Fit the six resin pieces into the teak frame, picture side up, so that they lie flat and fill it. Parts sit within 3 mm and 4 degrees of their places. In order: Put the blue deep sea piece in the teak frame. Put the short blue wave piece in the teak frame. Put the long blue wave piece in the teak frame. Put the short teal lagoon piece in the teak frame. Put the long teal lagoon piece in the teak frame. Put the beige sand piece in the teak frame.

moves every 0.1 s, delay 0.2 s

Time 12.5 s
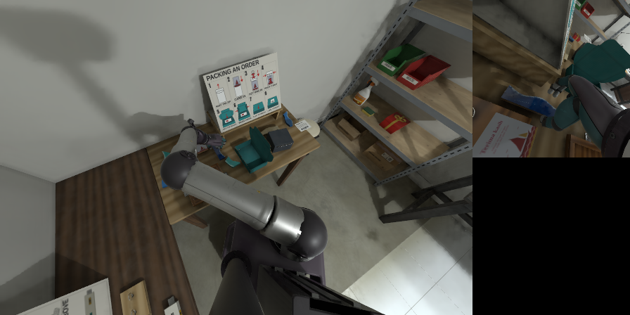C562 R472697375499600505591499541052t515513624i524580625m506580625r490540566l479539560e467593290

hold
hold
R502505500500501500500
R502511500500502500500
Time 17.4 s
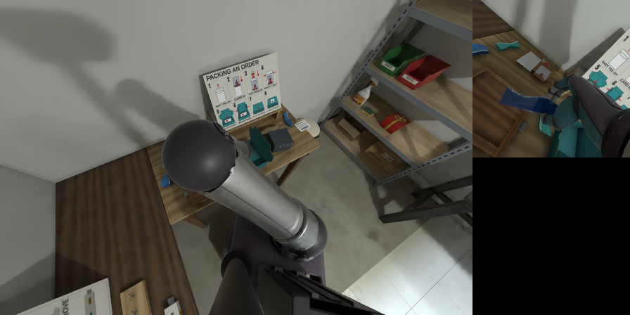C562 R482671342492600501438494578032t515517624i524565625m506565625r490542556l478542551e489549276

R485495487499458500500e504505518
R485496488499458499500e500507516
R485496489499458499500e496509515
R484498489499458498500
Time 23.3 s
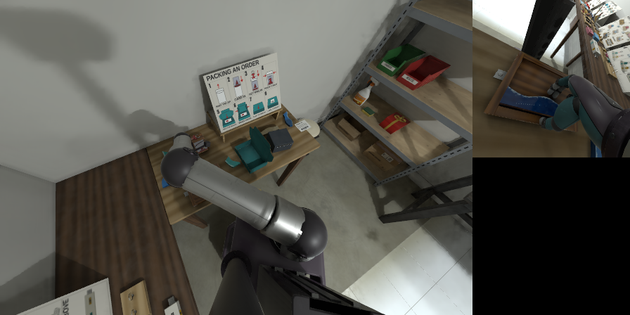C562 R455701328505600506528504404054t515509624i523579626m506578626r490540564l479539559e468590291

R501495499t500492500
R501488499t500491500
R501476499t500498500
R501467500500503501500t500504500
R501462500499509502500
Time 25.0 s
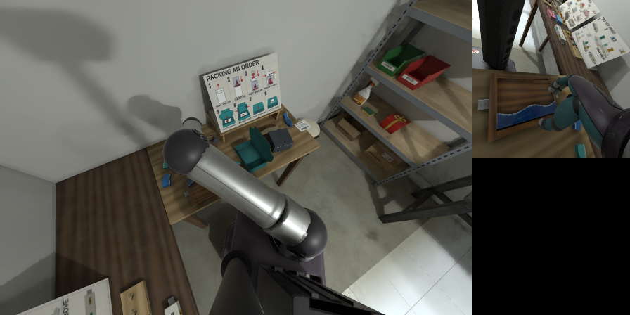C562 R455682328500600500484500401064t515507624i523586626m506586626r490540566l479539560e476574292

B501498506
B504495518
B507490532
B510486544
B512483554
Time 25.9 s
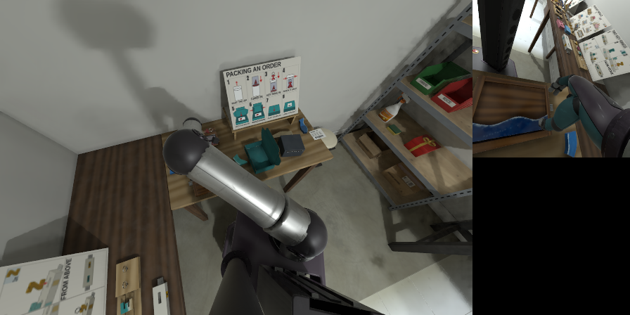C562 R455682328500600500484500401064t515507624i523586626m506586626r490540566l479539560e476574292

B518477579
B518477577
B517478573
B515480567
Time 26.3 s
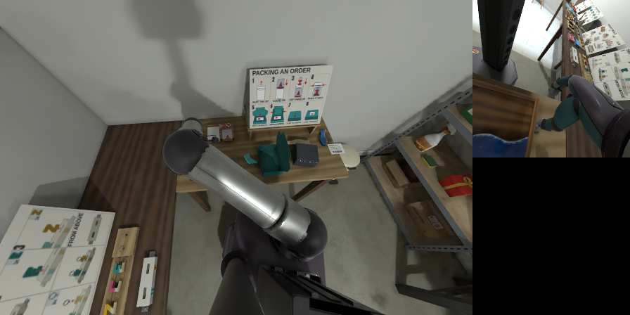C562 R455682328500600500484500401064t515507624i523586626m506586626r490540566l479539560e476574293

B513483558
B511485548
B508489537
B505493524
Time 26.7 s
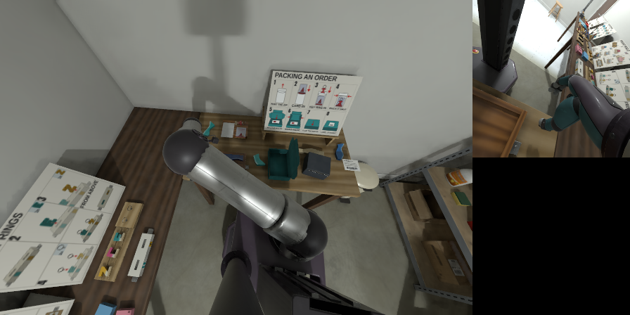C562 R455682328500600500484500401064t515507624i523586626m506586626r490540566l479539560e476574292

B502497510
hold
hold
R501498503500503500500 B500500500
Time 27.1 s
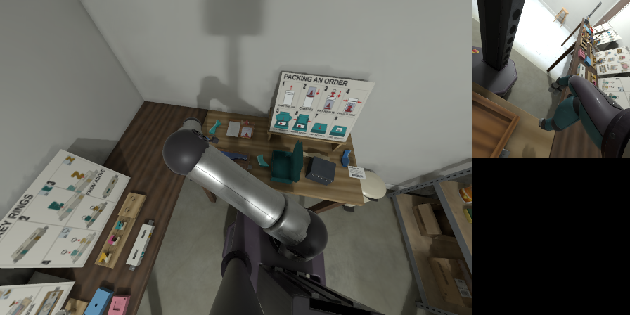C562 R455682328500600500484500401064t515507624i523586626m506586626r490540566l479539560e476574292

R500497509500507500500
R499496520500515500500
R498495529500523500500
R498494539500531500500
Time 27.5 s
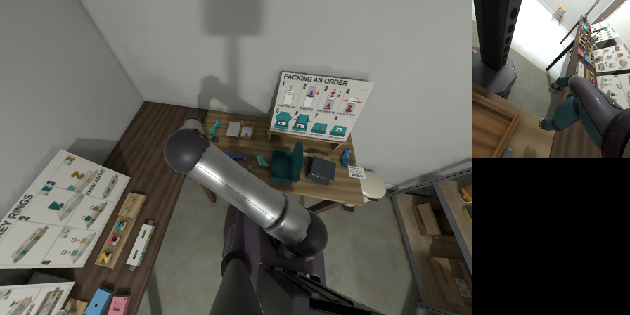C562 R455682329501600500481500402064t515507624i523586626m506586626r490540566l479539560e476574293

R498493546501536500500
R498493549501539500500
R498494550501541500500
R498496548501541501500
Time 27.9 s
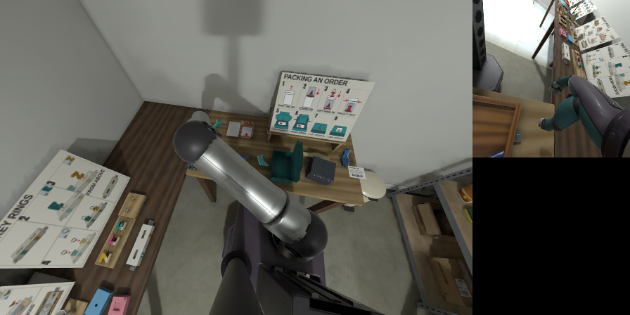C562 R454680343501600500447500415064t515507624i523586626m506586626r490540566l479539560e480575299

R498498547501541501500
R498500546501541501500
R498502545501542500500
R498507544501542500500
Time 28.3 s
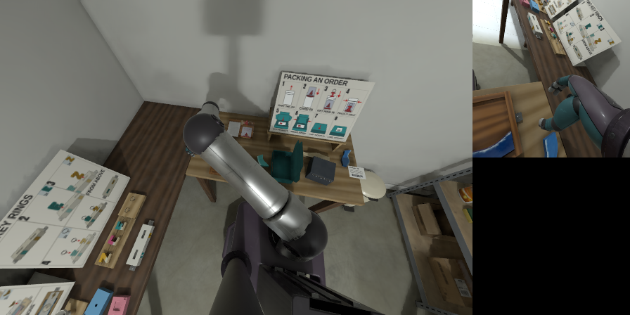C562 R453679359501600500414500448064t515507624i523586626m506586626r490540566l479539560e483576305

R498511542501542500500
R498517540501542501500
R498522538501541500500
R498530533501537500500
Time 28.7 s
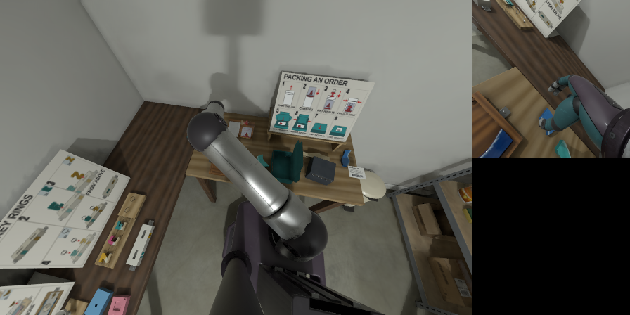C562 R452681372501600499401501488064t515507624i523586626m506586626r490540566l479539560e485578308

R498535526501531500500
R498532516501520500500
R499526508501511500500
R500515502
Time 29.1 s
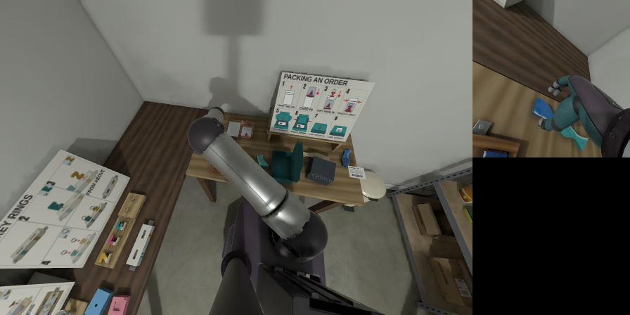C562 R451692385500600499406501534064t515507624i523586626m506586626r490540566l479539560e483584310

hold
hold
R501500498
hold
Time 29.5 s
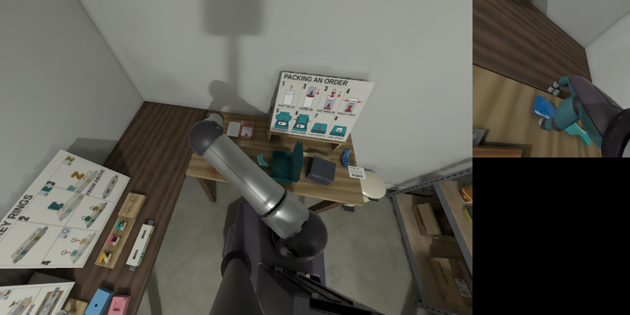C562 R451697386500600499408501540064t515507624i523586626m506586626r490540566l479539560e482589311

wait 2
R501504499501500500500t500505500i500496500m500495500
R501510499
R501515499m500495500
R501516499t500504500i500496500m500494500
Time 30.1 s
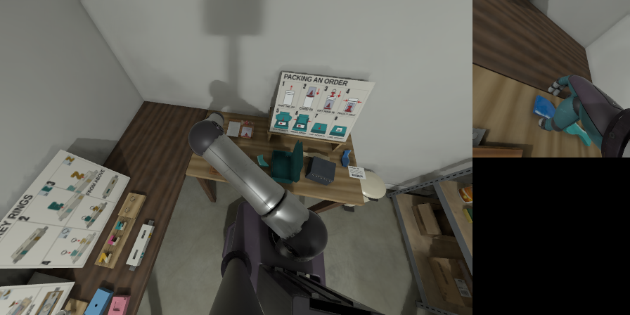C562 R451697386501600500408501540063t515507624i523586626m506585626r490540566l479539560e482589311

R501513499t500504500i500496500m500495500
R501509499t500504500i500496500m500494500
R501505499t500504500i500495500m500494500
Rt499504500i500495500m500494500
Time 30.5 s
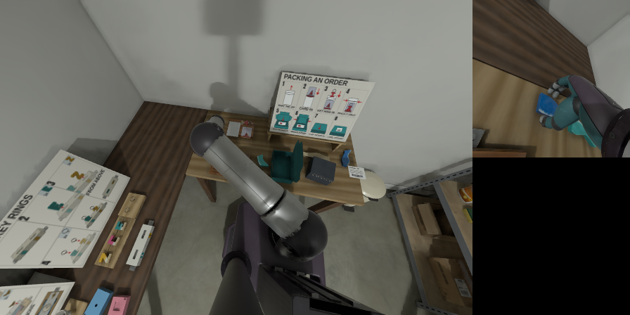C562 R451703386501600500408501540051t515513624i523580626m506578626r490540566l479539560e482592312

Rt499504500i500494500m500494500
Rt500499500i500494500m500499500
Ri500494500
Ri500493500m500500499
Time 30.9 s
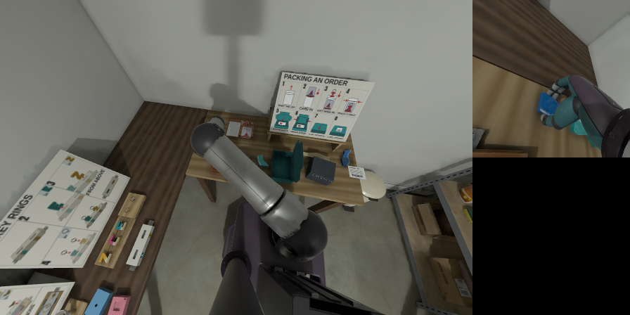C562 R451704386501600500408501540042t515516625i523574626m506572626r490540566l479539560e482593313

R500496499t500509499i500497499m500495498l500500499
R500490499t501516498i500496499m500492498r500500497l501500497
R502480497500501501500t502522496i499494497m500490497
R506469494500503501500i499492498m500491498
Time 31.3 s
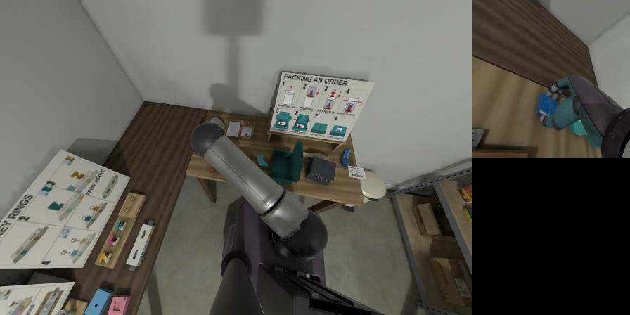C562 R451704386501600500408501540041t515514625i524570626m506571625r490540566l479539560e482593313

R516461487500509500500i499490498m500490497r500500497l501500497e498464481
R528459478500517500500t501519497e497453470
R540464469500525500500r500500497
R548471463500530500500r499500497l500500498
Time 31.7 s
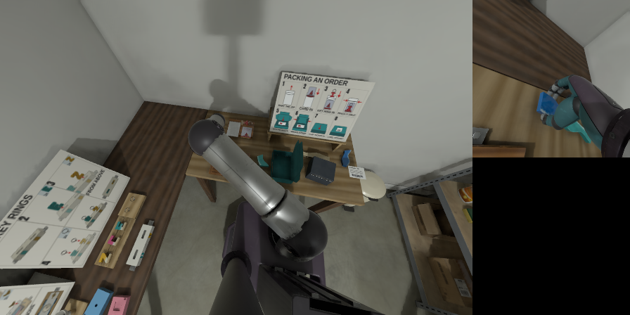C562 R452696385500600500410500543038t516518624i524571625m507571626r491540562l479539556e483586310

R554480461500533499500
R558487460500533499500e499467464
R560493459500533499500i499491498m499490497r500501498l500501498e495478464
R560498458499533499500e490487465
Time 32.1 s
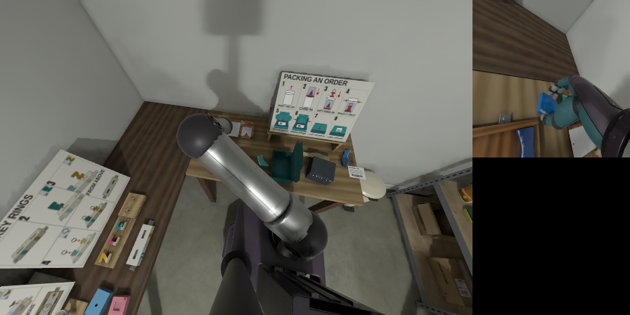C562 R466686375499600501427499569038t515517625i524571626m507570625r490540559l479539553e483569298

R560502458499533499500e487496467
R559506458499532499500
R554512461500530499500r500502499l500501499
R545520467500526499500
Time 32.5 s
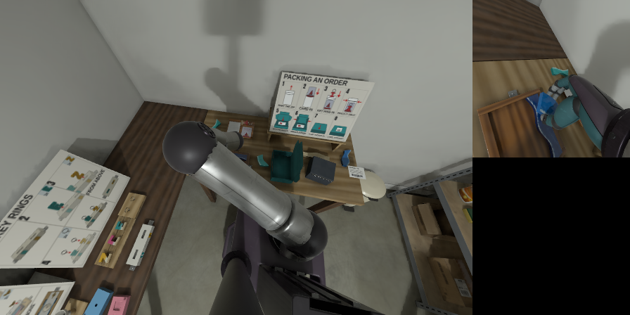C562 R483684363500600500454500589038t515517625i524571626m506570625r490541557l479540552e480563287

R532524476500520500500
R518524486
R508518493500505500500
hold
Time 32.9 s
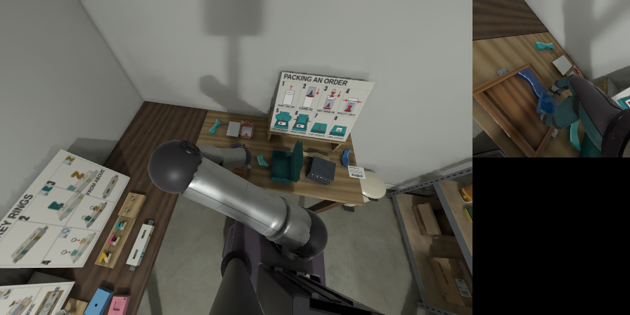C562 R501690350500600500488500599038t515517625i524571626m506570625r490542556l478541551e474569281

hold
hold
R501500499
hold
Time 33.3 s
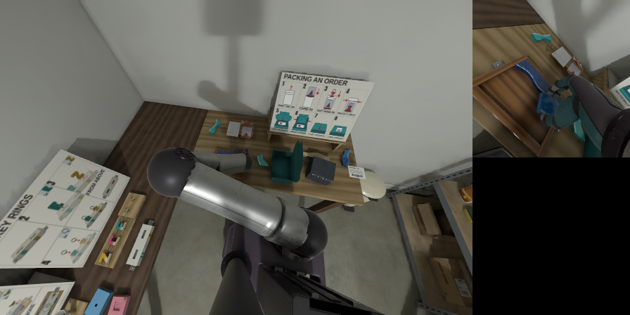C562 R503694348500600500493500600038t515517625i524571626m506570625r490542556l478541551e471574281

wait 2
R501503500501500497500
R501507501502500494500
R501511501502499492500e485522485
R500514500501499493500e486524488
R501514500
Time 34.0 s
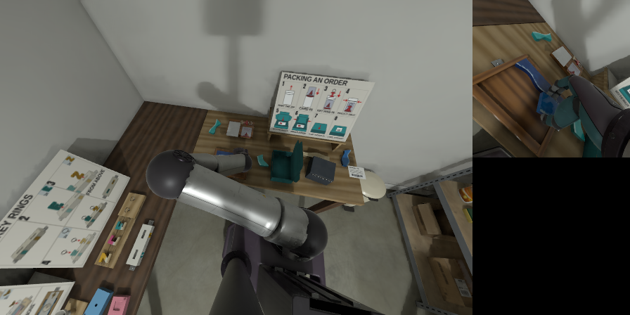C562 R503695348502600500492500600038t515517625i524571626m506570625r490542556l478541551e469576279

R501513500501500498500
R501508500
hold
hold
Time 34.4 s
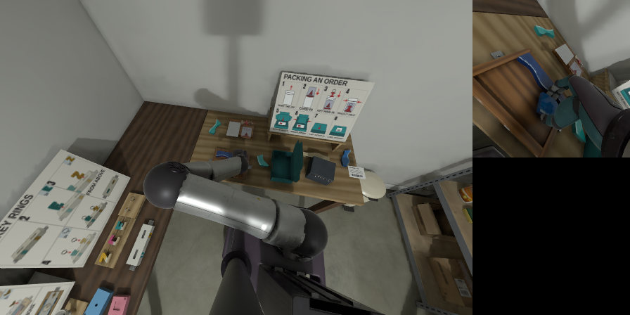C562 R504700349509600501492500600038t515517625i524571626m506570625r490542556l478541551e465584277

hold
R501500499t500510499i499495499m500495499
R501500498t500501500i500500501m500500501
Rt500498500i500502500m500502500
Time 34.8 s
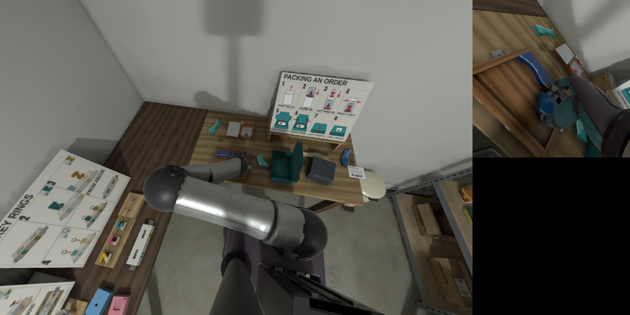C562 R504701349509600502492498600038t515517625i524570626m506570625r490542556l478541551e464586276

R501499498500500501500t500496500i500504500m500504500
R502497497506500506500t500496500i500508499m500508499r500499502l500499501
R503494496513500510500t500498499i500506499m500508499r500497503l500499505
R503493495516499510500t500502500m500508500r500498506
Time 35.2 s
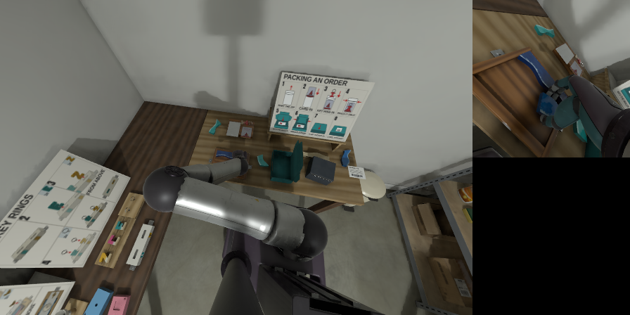C562 R504701349509600502492498600043t515514625i524572626m506572626r490542556l478541551e464586276

R502494495515499507500t500503500m500502500r500499504
R503496502510500503500t500503500m500499500r500500503
R504499509r500500502l500500502
R506501514r500500502
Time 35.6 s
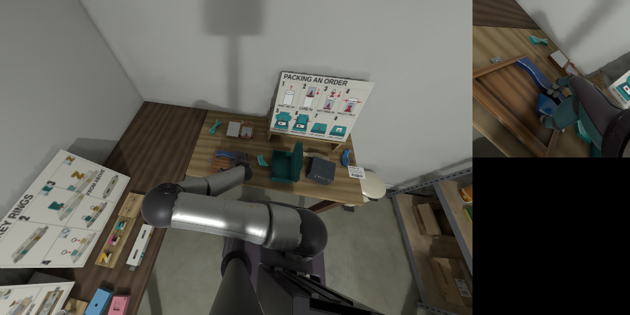C562 R504699348500599517492483598051t515514625i524578625m506580625r490540561l478540556e460597268

R506501516r500500502e501505514
R505501512r500500502l501500502e501505511
R503500508r500500502l501499502e501503507
Rl501500501
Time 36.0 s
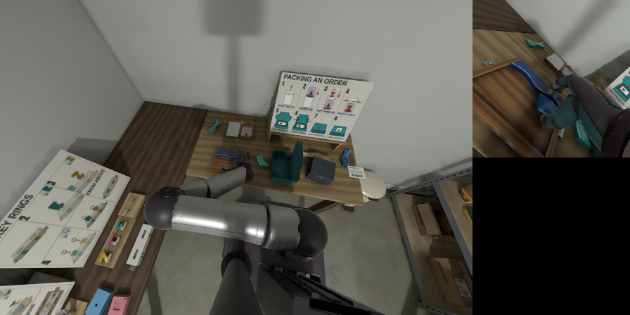C562 R505699352499598521493479597048t516515624i524578625m506579625r490540564l478540557e459601269

Rl500499501
Rt499501500
Rt499502500
hold
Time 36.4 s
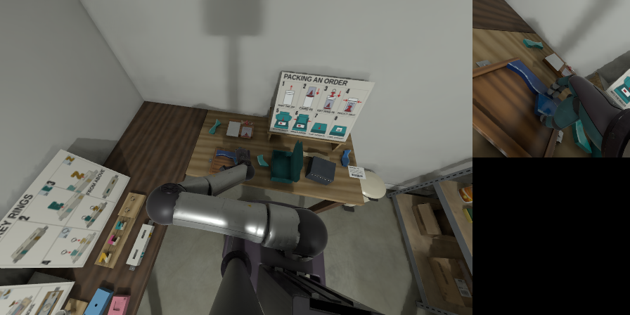C562 R506699354499598521493479597049t515514624i524578625m506579625r490540566l479539560e460601271

hold
hold
Rt500503500
R501500500
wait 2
R500494500t500494500i500508500m500507500
R501486500t500492500
R506471500500502500500t500492500
R513459501500504500500t500496500e510457500
R527450503500510501500t500499500m500501500
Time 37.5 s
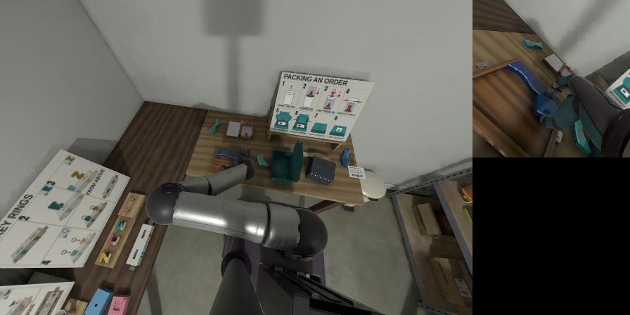C562 R506698354499598521493479597058t515511625i524584625m506583625r490540566l478539560e460599271

R541446505499515500500
R553447506498520500500t500501500
R559450507498522500500e536437517
R563455506498524500500e539443517
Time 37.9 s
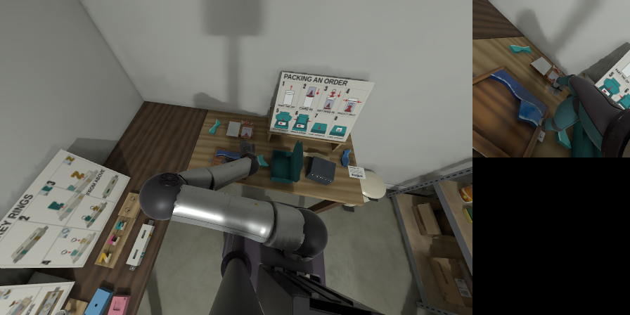C562 R513683355501598521502479598064t515507625i524586625m506586625r490540566l478539560e465583272

R565458506498524500500e542447516
R567460506498525501500e547449516
R568462507498525501500
R570466506498525501500
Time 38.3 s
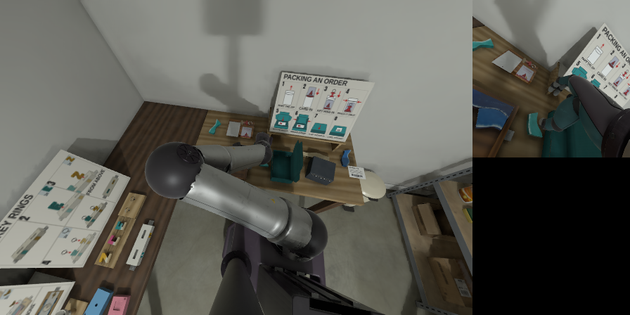C562 R532668357505598518527482595063t515508625i524586625m506586625r490540566l478539560e477562278

R571469505498524501500
R574474504498524501500
R575479504498525501500
R576486504497525502500
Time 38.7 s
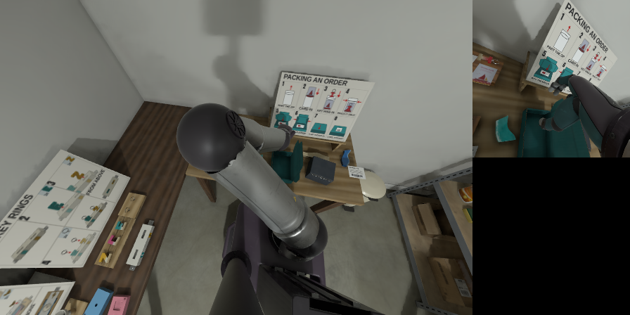C562 R555656359508599513553485584063t515508625i524586625m506586625r490540566l478539560e495547284

R577493503497524502500
R578500502498524503500
R578508501498523502500
R577515500498522503500
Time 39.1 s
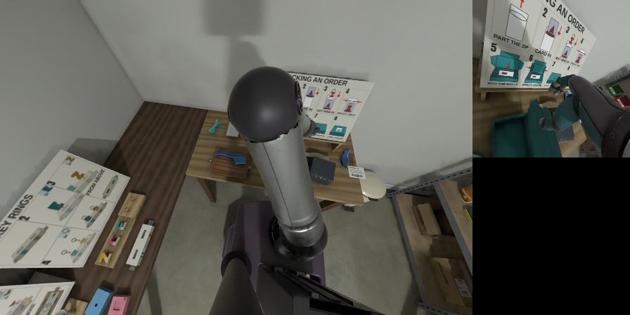C562 R580651361509599508574488566063t515508625i524586625m506586625r490540566l478539560e514540292

R576522499498521503500
R575527498499520503500
R573532497499520503500
R571535496500519502500e554532538
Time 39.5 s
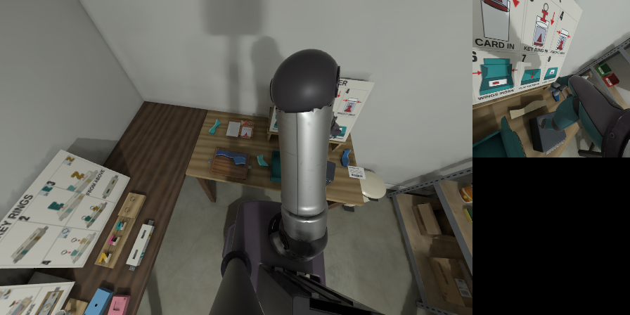C562 R605655361507600503589493545063t515508625i524586625m506586625r490540566l478539560e530543305

R570538495500518502500e555535534
R568540494500518502500
R567542494500517502500
R565545494500516502500
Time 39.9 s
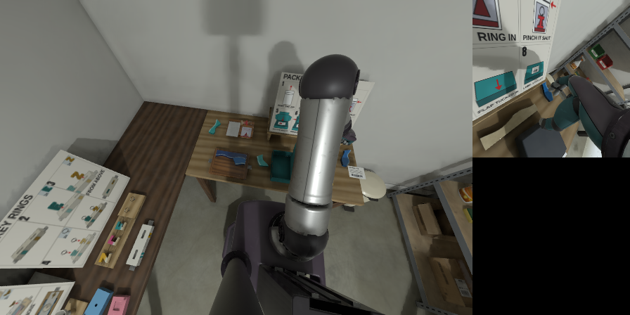C562 R629666360504600501597496524063t515508625i524586625m506586625r490540566l478539560e548552318

R561547494500515501500
R552548494501513501500
R541547495501511501500
R526539496
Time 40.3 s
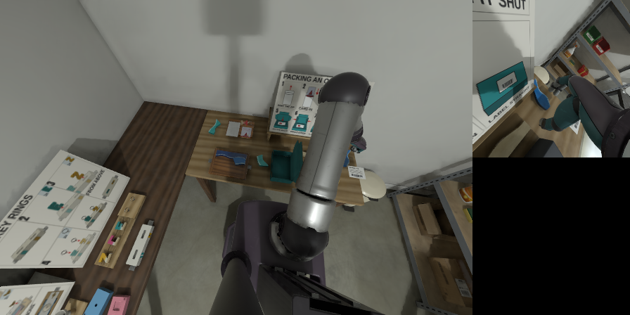C562 R650681358501600499600499505063t515508625i524586625m506586625r490540566l478539560e566567326

R513528498
R504515499500501499500
hold
hold
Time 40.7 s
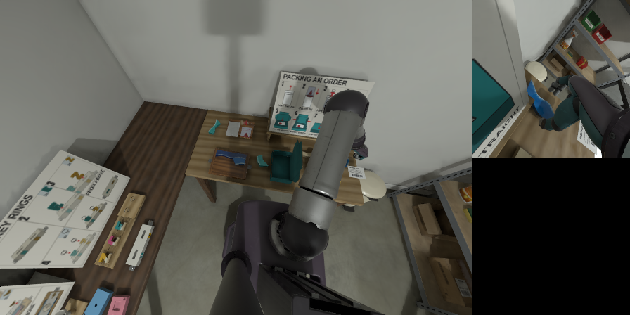C562 R661695357500600500600500496063t515508625i524586625m506586625r490540566l478539560e576581329

hold
hold
hold
hold
R498499499
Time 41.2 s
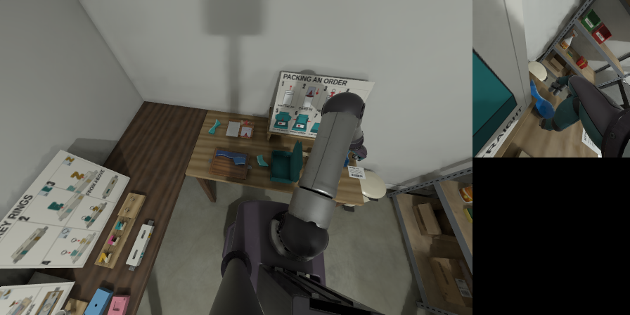C562 R661697357501600500600499495063t515508625i524586625m506586625r490540566l478539560e576583330

hold
hold
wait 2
R500506497t500504500i500494500m500495500
R500512496
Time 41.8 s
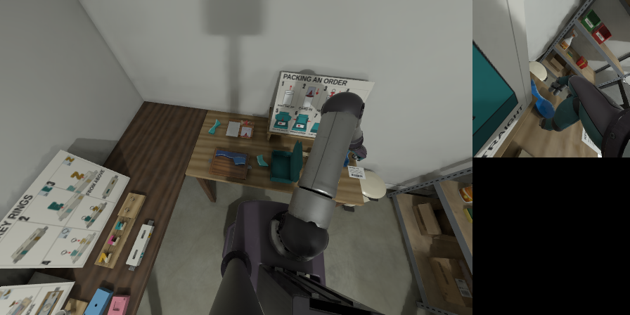C562 R661697357501600500600499495063t515508625i524586625m506586625r490540566l478539560e576583330

R500517495501500501500t500504500i500494500m500495500
R500516496t500504500i500495500m500495500
R500514497t500504500i500495500m500495500
R500510499500500500500t500504500i500495500m500495500
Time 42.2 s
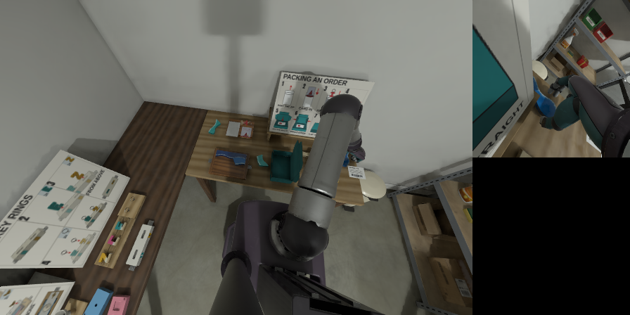C562 R661700357500600500600500495054t515511625i524580625m506581625r490540566l478539560e576585331

R500505499t500504500i500496500m500495500
Rt500504500i500496500m500495500
Rt500504500i500496500m500495500
R499500499t500505500i500496500m500495500
